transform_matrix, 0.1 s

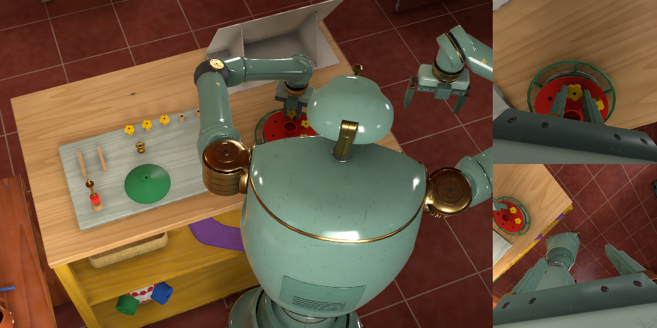R 340 -233 1170, 0 -1 -100, 0 -100 1, 110. L 523 101 839, 1 0 -100, -15 -99 0, 28. Camera -683 128 2393, 54 5 -84, 12 -99 2
right matrix: 1.000 -0.001 0.001 0.340 -0.001 -1.000 -0.006 -0.233 0.001 0.006 -1.000 1.170; gripper: 0.110
left matrix: 0.989 -0.146 0.008 0.523 -0.146 -0.989 0.000 0.101 0.007 -0.001 -1.000 0.839; gripper: 0.028

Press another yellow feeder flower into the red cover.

right matrix: 1.000 -0.003 0.001 0.340 -0.003 -1.000 -0.006 -0.233 0.001 0.006 -1.000 1.170
left matrix: 0.989 -0.146 0.008 0.523 -0.146 -0.989 0.000 0.101 0.008 -0.001 -1.000 0.839; gripper: 0.000
